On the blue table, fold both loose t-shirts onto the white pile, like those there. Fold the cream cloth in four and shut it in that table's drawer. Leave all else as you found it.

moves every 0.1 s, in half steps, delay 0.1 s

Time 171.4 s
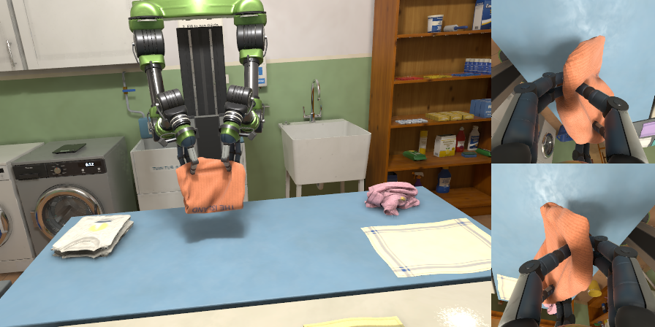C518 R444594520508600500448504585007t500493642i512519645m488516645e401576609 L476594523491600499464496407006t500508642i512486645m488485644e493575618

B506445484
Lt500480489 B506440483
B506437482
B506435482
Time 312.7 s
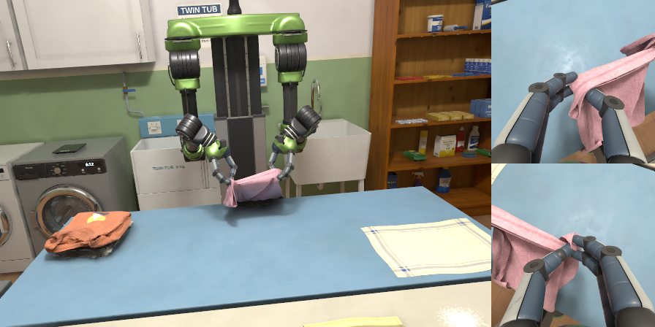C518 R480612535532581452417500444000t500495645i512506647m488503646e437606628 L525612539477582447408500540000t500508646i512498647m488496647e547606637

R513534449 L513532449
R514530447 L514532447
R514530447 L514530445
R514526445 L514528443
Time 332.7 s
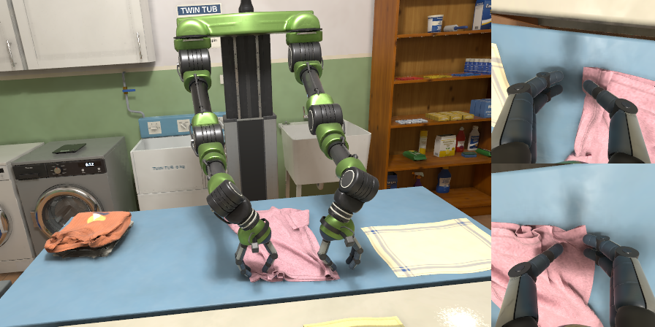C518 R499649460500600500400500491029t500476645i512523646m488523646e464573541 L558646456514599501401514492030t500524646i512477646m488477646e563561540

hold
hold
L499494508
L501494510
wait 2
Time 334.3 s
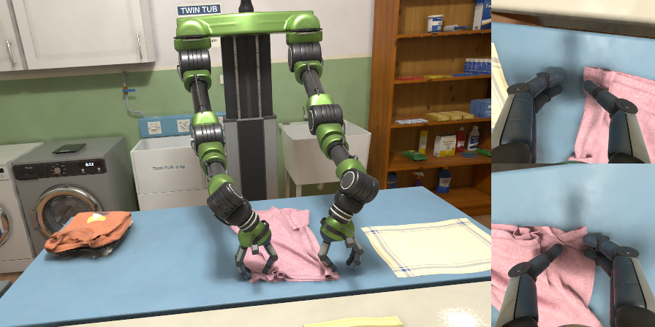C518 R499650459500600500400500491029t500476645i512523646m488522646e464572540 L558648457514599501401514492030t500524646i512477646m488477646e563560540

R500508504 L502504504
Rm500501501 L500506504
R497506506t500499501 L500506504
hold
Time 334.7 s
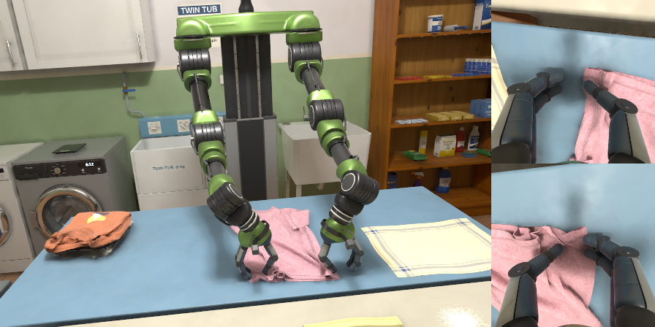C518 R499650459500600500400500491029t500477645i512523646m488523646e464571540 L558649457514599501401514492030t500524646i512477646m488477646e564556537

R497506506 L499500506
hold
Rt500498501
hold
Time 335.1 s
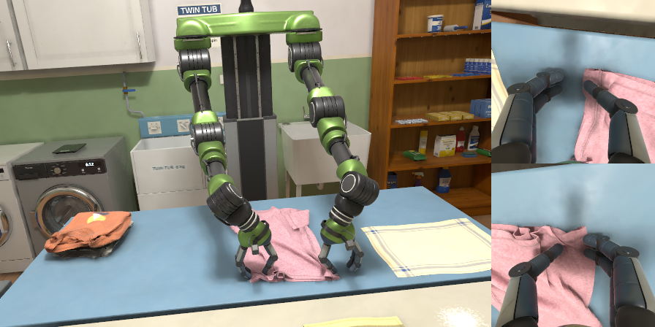C518 R499650459500600500400500491029t500476646i512523646m488522646e464571540 L559649457514599501401514492030t500524645i512477646m488477646e564554536

hold
R501506506t500505500i500496500m500496500
R503506506 Lt500501500
R507506507t500505500i500495500m500495500
R507504507t500505500i500495500m500496500
R509504507t500505500m500496500
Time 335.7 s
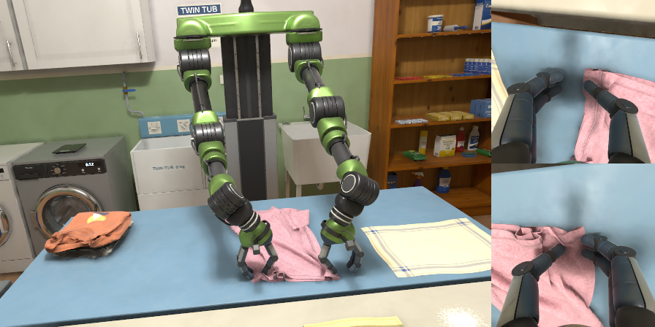C518 R501650459500600500400500491019t500482645i512518646m488518646e465571540 L559649457514599501401514492030t500524645i512477646m488477646e564554536

R509506507t500504500i500496500m500496500
R509506507t500504500i500495500m500496500
R509504507t500504500m500496500
R507504507t500503501i500496501m500496501
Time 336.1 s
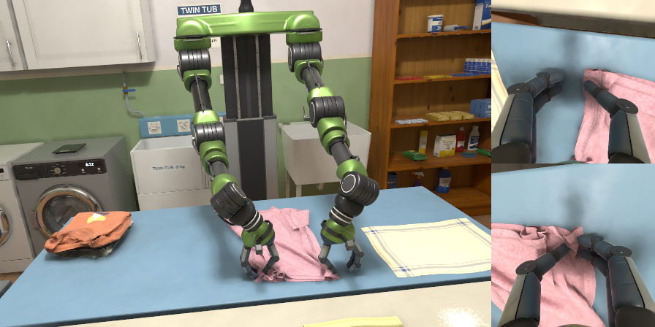C518 R502650459500600500400500491009t500488645i512514646m488514646e466571540 L559649457514599501401514492030t500524645i512477646m488477646e564554536

Rt500503501i500496501
R501506506t500503500i500495500m500496500
Rt500504500i500494500m500495500
R499506506t500505500i500494499m500495500
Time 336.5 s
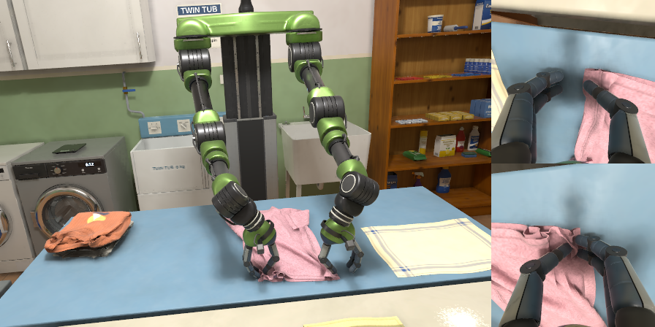C518 R503650460500600500400500491002t500491645i512510647m488511647e466571539 L559649457514599501401514492030t500524645i512477646m488477646e564554536

R499504506i500494500m500495500
Rt500500499i500494500m500494500
Rt500499499i500493499m500494499
Ri500498498m500493499
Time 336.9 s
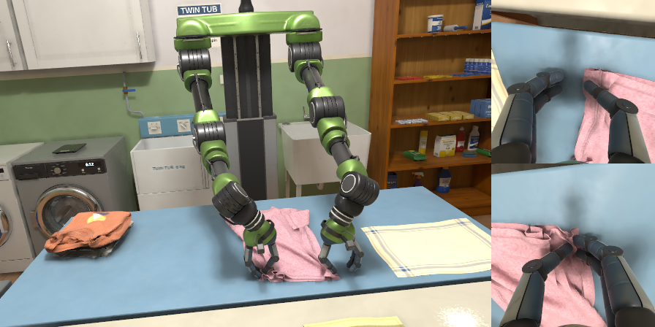C518 R503650459500600500400500491000t500490646i512507648m488507647e466571539 L559649457514599501401514492030t500524645i512477646m488477646e564554536

Rt500501500i500499499m500493499
Rt500511496i500491496m500492497
Rt500520490i500482492m500486492
Rt500527484i500476488m500480488
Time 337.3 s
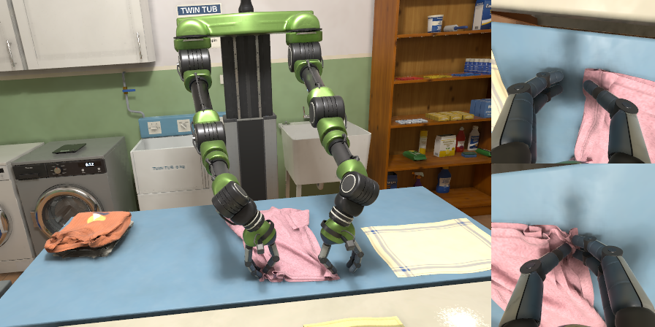C518 R503650459500600500400500491000t500491645i512505647m488504647e466571539 L559649457514599501401514492030t500524645i512477646m488477646e564554536

Ri500478488
Lt500500501
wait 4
Lt500501500
hold
hold
R495498506
R492492503
R484484500 L499500508t500501499e500494498
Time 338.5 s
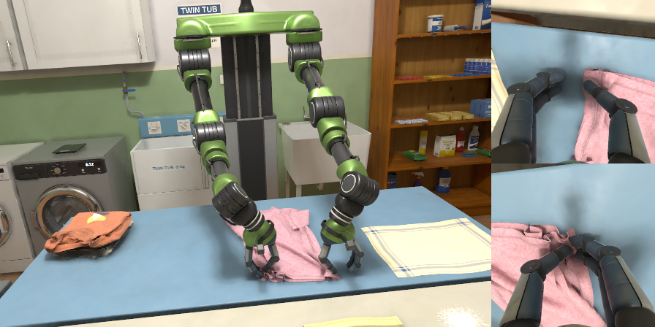C518 R503650460500600500400500491000t500492645i512504646m488504646e466571540 L559649457514599501401514492030t500524646i512477646m488477646e564554536

R476476498 Le501486494
R468478495
R462484494500502500500
R461490492 L501496508t500501501
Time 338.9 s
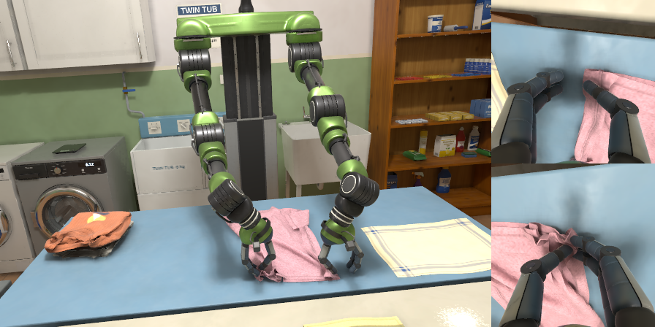C518 R499648459500600500400500491000t500492645i512504646m488504646e464573540 L558650457514599501401514492030t500524645i512477646m488477646e564552535

R461494492
R459494490 L501498508
R459496492
R459498492 Lt500501501
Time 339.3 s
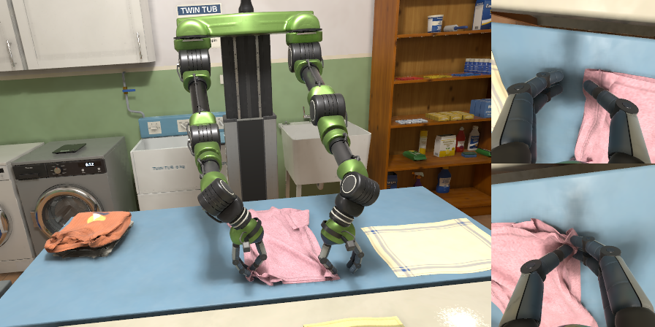C518 R493647457500600500400500492000t500492645i512504646m488504646e461572539 L559649457514599501401514492030t500524645i512477646m488477646e564553535

R459498492
R459498492
R458498494
R462500496
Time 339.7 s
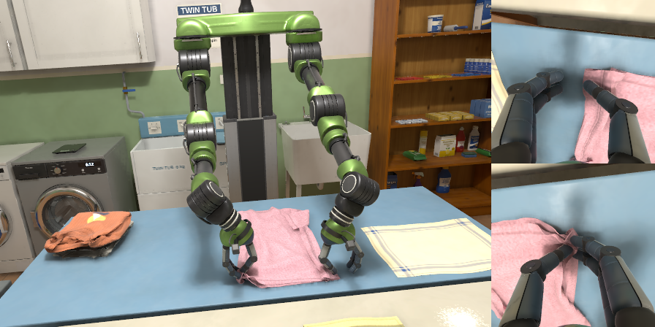C518 R486647455500600500400500492000t500492645i512504646m488504646e458570537 L559649457514599501401514492030t500524646i512477646m488477646e564553535

R468502499
R478502502
R482500502
hold
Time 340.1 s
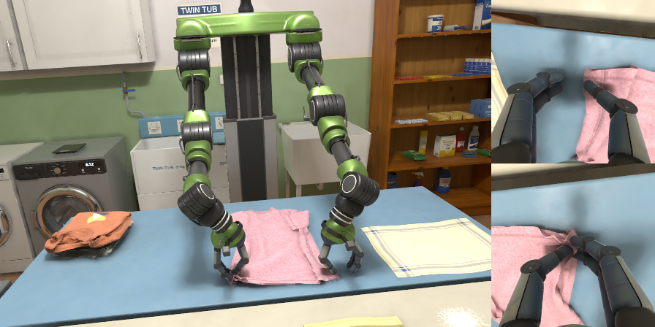C518 R481647454500600500400500492000t500492645i512504646m488504646e456569537 L559649457514599501401514492030t500524646i512477646m488477646e564553535

hold
hold
R500498502
hold
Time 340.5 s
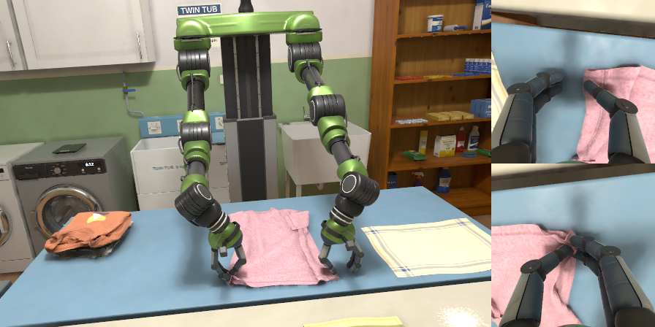C518 R480647454500600500400500492000t500492645i512504646m488504646e455569537 L559649457514599501401514492030t500524646i512477646m488477646e564553535

hold
hold
L499498508
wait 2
R502498504
hold
Lt500502500
hold
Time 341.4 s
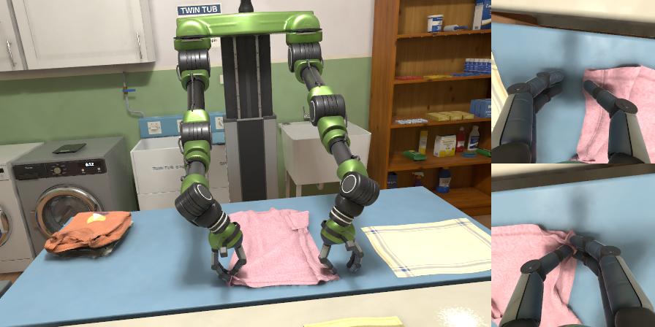C518 R480648454500600500400500492000t500492644i512504646m488504646e456569536 L558649457514599501401514492030t500524645i512477646m488477646e564553535

hold
L503500506496500500500e500538520
L505498509494500499500e500576542
L509500513490500497500
L512500517488500497500t500501501
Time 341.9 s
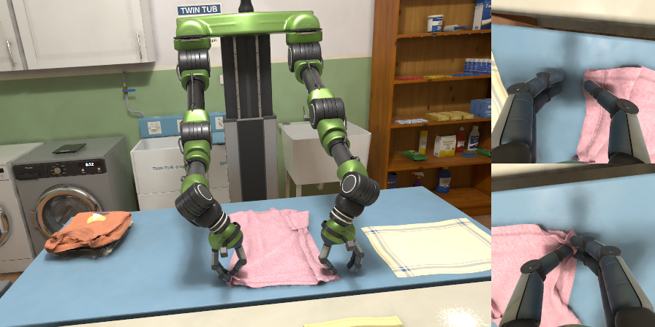C518 R480648454500600500400500492000t500492644i512504646m488504646e456569536 L559649457514599500401514492031t500525645i512477646m488477646e564562541

R499496506 L516500520486500497500
L518500518488500499500
L518502516488500499500
L518502516488500499500t500499500
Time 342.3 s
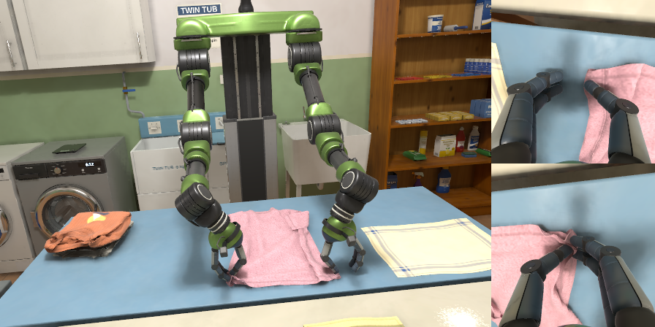C518 R480647454500600500400500492000t500492644i512504646m488504646e456569537 L561649458515599493401514491032t500526646i512477646m488477646e564574550

L521502514488500499500
L521502514488500499500t500498500
L521502512490500497500
L521500512492500497500t500498500
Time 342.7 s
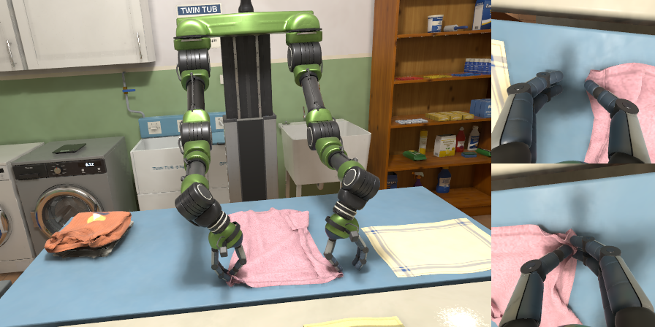C518 R480647454500600500400500492000t500492644i512504646m488504646e456569537 L564649460515598486401514490031t500526646i512477646m488477646e565581556

L519502510494500497500
L517502508494500499500t500498499
L514500505
L510500505496500500500
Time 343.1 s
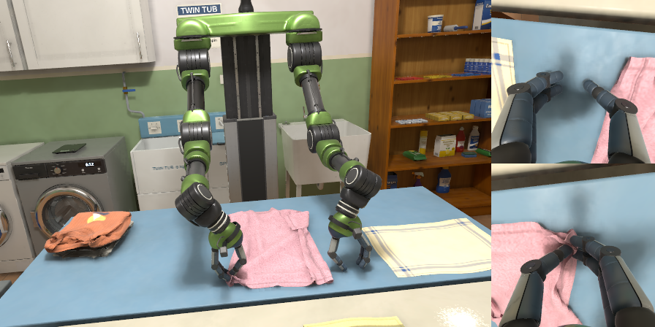C518 R480647454500600500400500492000t500492644i512504646m488504646e456569537 L567650461516597483402514489030t500524645i512477646m488477646e566583559

L506498505
hold
hold
Lt500501500
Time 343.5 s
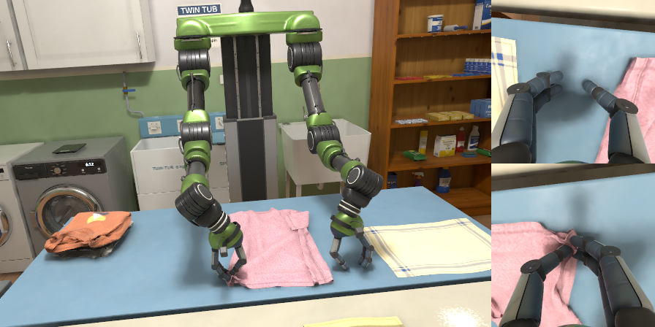C518 R480647454500600500400500492000t500492644i512504646m488504646e455569537 L568650461516597482402514489030t500524645i512477646m488477646e566584560

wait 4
L498500500
hold
hold
L500500500t500500501
Lt500501501
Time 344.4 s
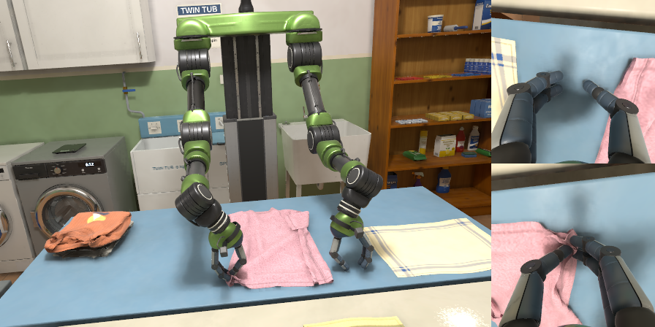C518 R480647454500600500400500492000t500492644i512504646m488504646e455569537 L568650461516597482402514489029t500523645i512477646m488477646e566583559

hold
hold
L499482508500500504500t500504501i500497500m500497500
L497462514501500508500t500505501
L491432525505502515500t500503500i500498500
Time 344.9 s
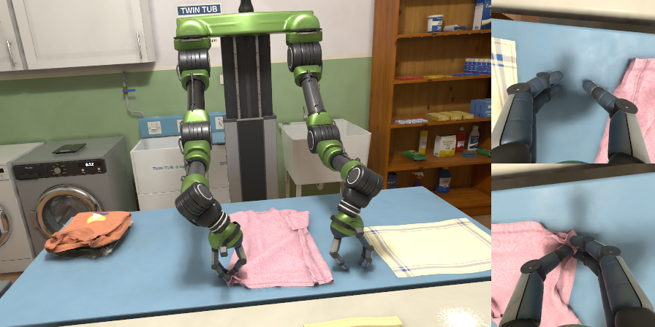C518 R480648454500600500400500492000t500492644i512504646m488504646e456569537 L568649461515597482401513489032t500525646i512476646m488476646e567584560

L484412535506502521500
L469412551508502521500
L455422566510502517500t500499500
L438440574511502511500
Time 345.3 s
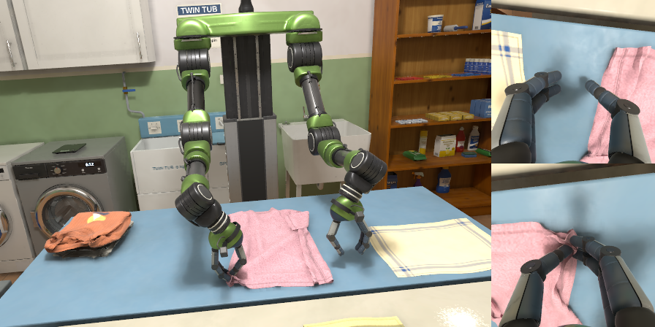C518 R480647454500600500400500492000t500492644i512504646m488504646e455569537 L564636467505599484401503490036t500527646i512475646m488474646e567587564

L426454579512502505500
L415466580512500503500
L411472579510500501500
L410476577510500501500
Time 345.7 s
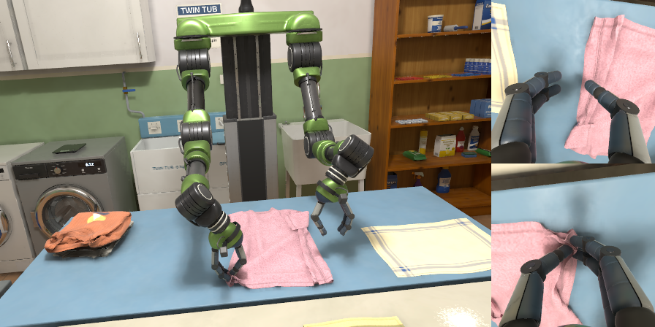C518 R480647454500600500400500492000t500492644i512504646m488504646e456569537 L553629479501599490400500491035t500526646i512475646m488474646e562593572

L408480575510500501500
L408482575510500501500
L406486577510500501500
L408490577508500501500
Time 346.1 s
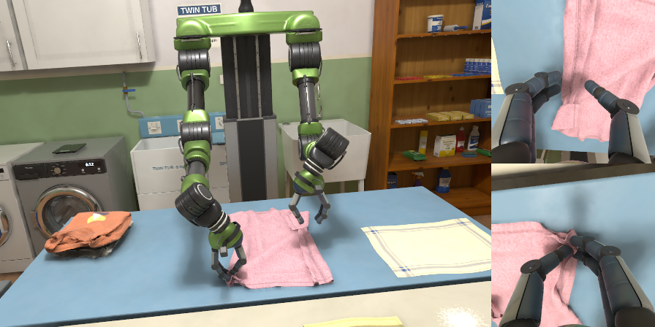C518 R480647454500600500400500492000t500492644i512504646m488504646e456569536 L538626491501600495400501491035t500526646i512475646m488474646e557597579

L408492577508500503500
L408496577
L409498579506500503500
L409500581
